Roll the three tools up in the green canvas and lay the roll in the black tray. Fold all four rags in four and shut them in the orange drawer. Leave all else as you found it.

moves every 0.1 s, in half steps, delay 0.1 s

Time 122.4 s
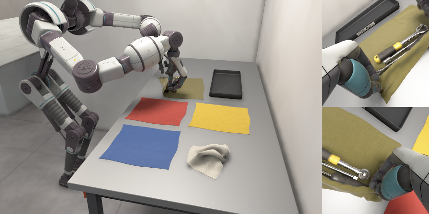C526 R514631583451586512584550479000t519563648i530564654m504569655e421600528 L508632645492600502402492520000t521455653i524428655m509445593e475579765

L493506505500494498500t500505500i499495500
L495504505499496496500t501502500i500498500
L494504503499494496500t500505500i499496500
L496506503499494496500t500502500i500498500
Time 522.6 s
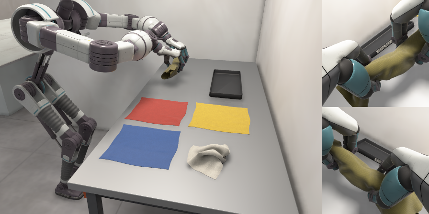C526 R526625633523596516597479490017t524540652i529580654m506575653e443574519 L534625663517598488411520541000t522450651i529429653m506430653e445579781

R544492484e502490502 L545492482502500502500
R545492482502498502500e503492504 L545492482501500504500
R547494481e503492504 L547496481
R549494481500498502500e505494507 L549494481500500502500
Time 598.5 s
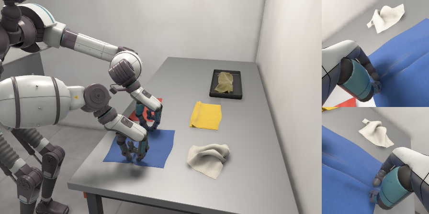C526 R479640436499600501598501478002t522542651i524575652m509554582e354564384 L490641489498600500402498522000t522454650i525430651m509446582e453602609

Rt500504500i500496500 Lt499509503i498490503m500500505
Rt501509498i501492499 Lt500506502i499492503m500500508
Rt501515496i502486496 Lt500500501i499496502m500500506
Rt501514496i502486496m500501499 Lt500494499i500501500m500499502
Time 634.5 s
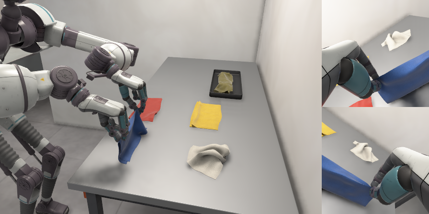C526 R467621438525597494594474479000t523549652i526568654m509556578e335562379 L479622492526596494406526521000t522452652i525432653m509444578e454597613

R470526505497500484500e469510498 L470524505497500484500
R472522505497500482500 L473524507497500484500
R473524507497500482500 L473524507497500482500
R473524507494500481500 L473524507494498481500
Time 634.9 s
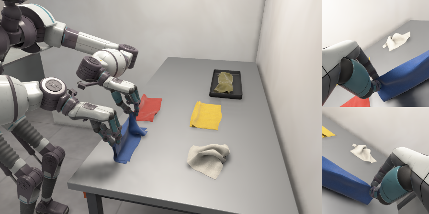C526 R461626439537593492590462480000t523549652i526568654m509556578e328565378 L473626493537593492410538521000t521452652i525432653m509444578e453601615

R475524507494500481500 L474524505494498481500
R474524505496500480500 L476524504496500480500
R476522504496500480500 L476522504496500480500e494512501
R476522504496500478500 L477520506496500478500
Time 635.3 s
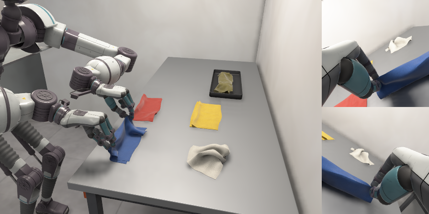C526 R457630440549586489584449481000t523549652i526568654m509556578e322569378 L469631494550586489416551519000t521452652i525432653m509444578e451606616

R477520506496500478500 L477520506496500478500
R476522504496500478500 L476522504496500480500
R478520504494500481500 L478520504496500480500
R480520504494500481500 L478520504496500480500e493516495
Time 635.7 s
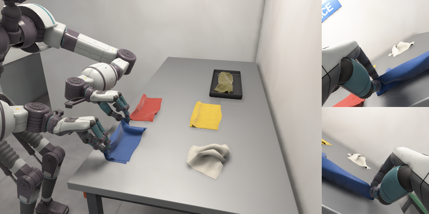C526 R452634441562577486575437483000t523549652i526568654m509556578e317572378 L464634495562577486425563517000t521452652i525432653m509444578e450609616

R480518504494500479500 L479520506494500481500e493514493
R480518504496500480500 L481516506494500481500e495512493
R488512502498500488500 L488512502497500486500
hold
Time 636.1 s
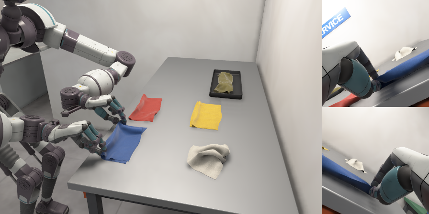C526 R448637442572568484566427485000t522549652i526568654m509556578e316576379 L460637496572567483434574515000t521452652i525432653m509444578e448612615

hold
hold
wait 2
R504498499 L504498499
R508496499t501516494i501483493m500500502 L508496499t502483494i503516494
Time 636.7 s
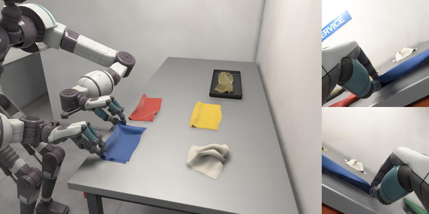C526 R449637442572567484566426486000t522549652i526568654m509556578e316576379 L460638496573567484435575515000t521452652i525432653m509444578e448612615

R508496499t500505498i500494497m500499507 L508496499t502489496i502510496m500500502
R506496499t500496501i499503501m500499509 L506496499t501499500i500501500m500501509
R504494499t500490501i499508501m500499506 L504494499t500509501i498491501m499500509
R502494500t500492501i499506501m500500507 L502494500t500507502i499493502m499501510
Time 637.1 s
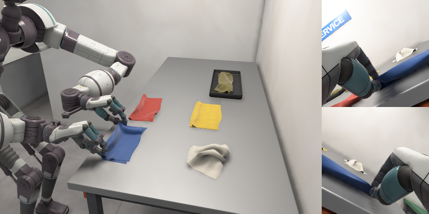C526 R450636442572567484566426486000t522548652i525569654m509555585e317576379 L462637496573567484435574515000t522452652i525431653m509445582e448612615

R500494500t500493501i499507501m500500506 L502494500t500510501i499491501m500500507
R500494500t500498500i500502500m500499504 L500494500t500504500i500497500m500501504
R494494501t500496500i500504500m500500502 L492494501t500505500i499496500m500500502
R484496503t500499500i500501500 L484494503t500501500i500499500
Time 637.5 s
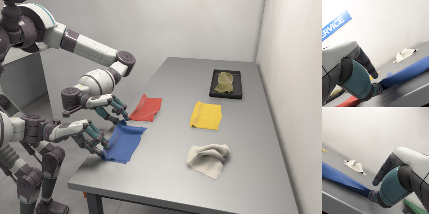C526 R450635442572567484566426486005t521540653i524577655m509554592e316576379 L462636496573567484435574515007t521461653i524422655m509446592e448611615

R472494505t500497500i499504500 L474494505t500504500i499496500
R467494506i499502500 L467494508t500501500i500498500e489520496
R467494508t500495500i499504500 L467494508t500503500i499496500e484530499
R473492507t500499500i500501500 L473492507i500498500e484530499
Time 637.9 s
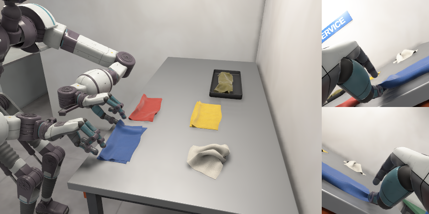C526 R445634442572567484566426486010t521537653i523580655m509554593e313574379 L457634497573567484435574515012t521465653i523419655m508446593e448613614

R482486503501500504500t500497500i500503500 L483488505501498504500t500503500i499498500e488524500
R490480502501500508500t500499500i500501500 L488480502502498510500e488520500
R492472503502500512500t500497500i500503500 L492472501502500512500t500502500i499498500e484524501
R492468503502500512500t500499500i500501500 L494468501502500512500i500498500e484528501
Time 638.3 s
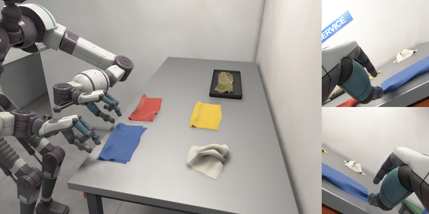C526 R441631443571569484567428485014t521534653i523582655m509554593e309572379 L453632498570569484432572515015t521467653i523417655m508446593e445619615

R494462501504500511500t500498500i499502500 L496464503504500511500t500502500i500498500e491516496
R498460500504500511500 L498460500504500511500e502498489
R498462500502500512500t500498500i499502500 L498462500502500510500e508488488
R500466500503500514500 L500466500502500512500t500501500i499498500
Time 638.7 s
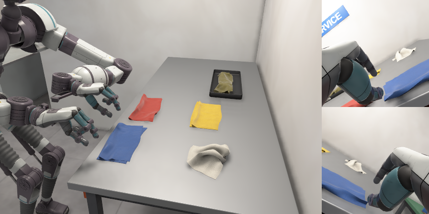C526 R440624444564575486573434483017t521532653i523584655m509554593e305568379 L452625498564576486426565517018t521469653i523415655m508446593e443622614

R506468497503500516500t500498500i500502499 L504468499503500514500
R509470496503500518500 L508470497503500516500t500502500
R512472498503500518500i500502500 L511472496505500517500i500499500
R516472497505500517500t501498500 L516470497506500519500i500499500
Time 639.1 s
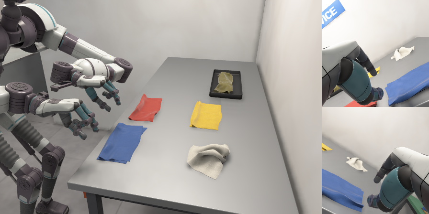C526 R440618443556582487580443482019t521530653i523586654m509554593e304565378 L452618498556582487420558518020t521470653i522414655m508446593e444620611

R521474494505500517500 L522470496503500518500e512482488
R529472491503500518500 L527472493503500518500t501501500i500499500e512480490
R533474490504500520500t500499500i500501500 L533474492503500518500e510482486
R539474489504500520500 L537474491503500518500t500501500i499499500e510484486
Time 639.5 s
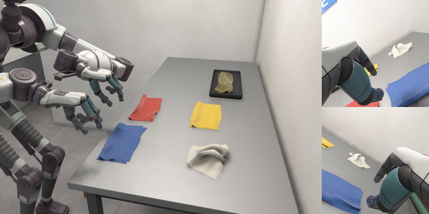C526 R444612442545589490587454480022t522528653i522587655m509554593e308564378 L456613497545589490413546519021t521471653i522413655m508446593e446617609

R543476488503498518500e546488498 L541476490505500517500t500501500e510484486
R546474485503500518500t500499500i500501500e551484499 L543474488505500517500t500501500i500498500e512482486
R550474485505500517500 L548474487503500518500t500501500i500499500e510480486
R554478486505500517500t500498500 L553476488503500518500t500502500i500499500e510480486
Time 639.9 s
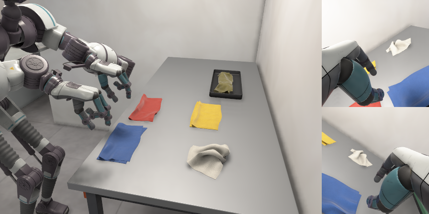C526 R452607440533594493592467480023t522528653i523588655m509554593e318561378 L463608495533594493408533520023t521472653i522412655m508446593e448613605

R558478483503500518500 L557478488503500518500e511478484
R562480483503500518500i499501500 L558480485503500518500i500499500
R565478480503500518500 L564478484503500518500
R567480480503500518500t500499500i499502500 L566478484503500518500t500501500i499498500
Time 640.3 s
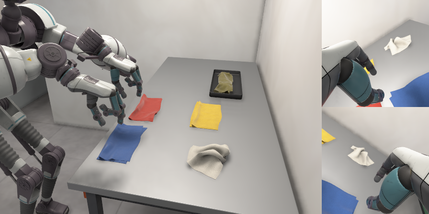C526 R463603437520598496596480479025t521526653i522589655m509554593e331559379 L474604493520598496404520521025t521474653i522411655m508446593e451609601

R571482479503500518500 L568480483503500518500
R570484481503500516500i500501500e575482519 L566482484503500516500e512470477
R546490487502500510500 L543490490502500510500e508478488
L516494497
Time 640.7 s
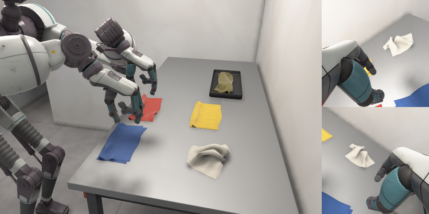C526 R477600433507600499597493479026t521526653i522591655m509554593e347556382 L487600489506600499403506521026t521474653i522409655m508446593e453603596

hold
L496498501
hold
hold
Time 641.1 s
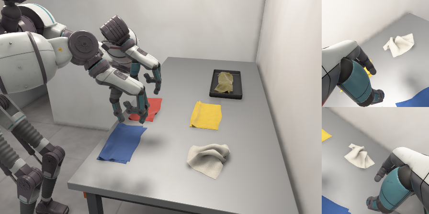C526 R479599432505600499598495479026t521526653i522591655m509554593e349555383 L489599489505600499402505522026t521474653i522409655m508446593e453602595

R504502499 L504504499
R504502497
hold
hold
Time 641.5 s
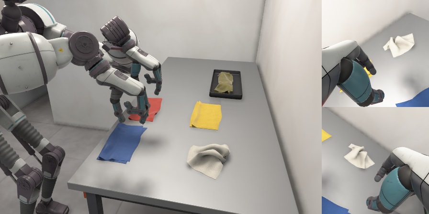C526 R479599432505600499598495479026t521526653i522591655m509554593e349555383 L490599489505600499402505521026t521474653i522409655m508446593e453602595

hold
hold
R528502497500494502500 L515508495500502500500
R553502492500488502500i500499500 L530512488
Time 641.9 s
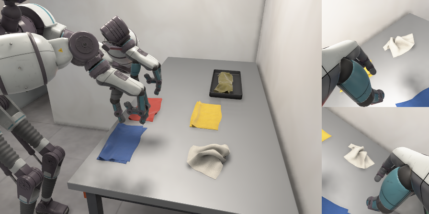C526 R480599432505600499598495479026t521526653i522591655m509554593e349555383 L490599489505600499403505522027t521474653i522409655m508446593e453602595

R569504489500484502500 L540518487500502502500
R569508487500484502500t500501501 L542516486
R565508488500484500500 L541514488500502502500
R563506488500484500500t500501500e544498518 L537512489i500501500
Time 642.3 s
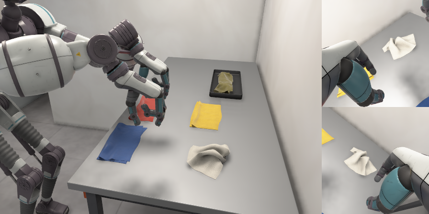C526 R493600430503600500599497490026t521526653i522590655m509554593e359556386 L498603486504600500403504523027t521474653i522409655m508446593e453602594

R559508489500484500500 L536514487498502500500
R559508491500484500500i500499500 L536516487498504500500
R557514492500484500500 L538516487t500499500
R557514492500484500500 L538514487500502500500e503492493
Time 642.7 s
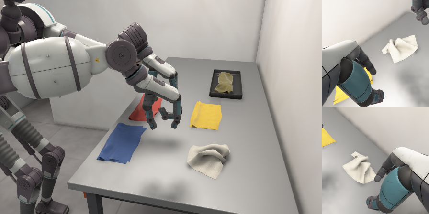C526 R506602428502600500600498502025t521527653i522590655m509554593e369557390 L505606484502600500403502525026t521475653i522410655m508446593e453601592

R553514492500484500500t500501500i500499500 L538514487500502500500e504490491
R552514493500484500500 L536514487e502492491
R550514493498484500500 L537514489500502500500
R550516493498484500500 L539514489i500501500
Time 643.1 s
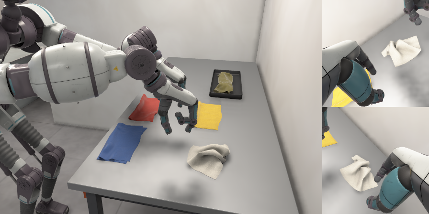C526 R517605426500600501599499514024t522527653i522589655m509554593e379559396 L513609481502600500404502526025t521474653i522410655m508446593e454599589

R548518493500482500500e547508532 L538516487498502500500
R546520494500482500500t500501500i500499500 L538516485498502500500
R544520494500482500500 L536514487500502500500
R542524496500482500500 L537514489500502500500t500499500
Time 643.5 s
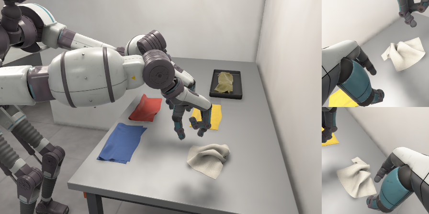C526 R526609425499600500596500527023t522528653i522588655m509554593e389561403 L521612478501600500404501528025t521474653i522410655m508446593e454598586

R542528496498482500500 L538514487500502500500
R542530496498482500500 L538514487500504500500
R540534495498482500500 L538514487
R538534495500484498500 L539514489498502500500i500501500
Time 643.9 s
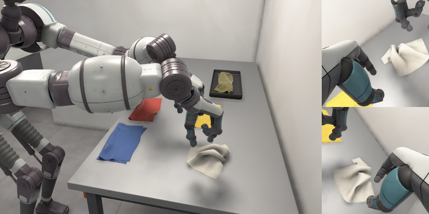C526 R535615424499600500592501540023t522528653i522588655m509554593e399565412 L529615476500600501405499530024t521473653i522410655m508446593e454596581

R536536497498482500500 L536516487
R534536496498482500500i500499500 L536514487500502500500
R530536499498484500500 L535514490
R528534497498486500500 L531512490500502500500
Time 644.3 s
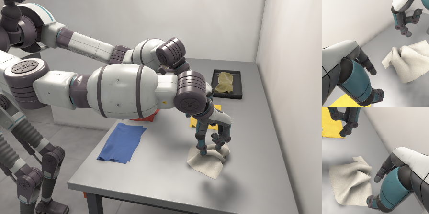C526 R542622423498600500586501551022t522528653i522588655m509554593e411568426 L537618473498600501405498531024t521473653i522411655m508446593e454594576

R518526501498488500500 L523510492
R509514502
R502502500 L502500500
hold
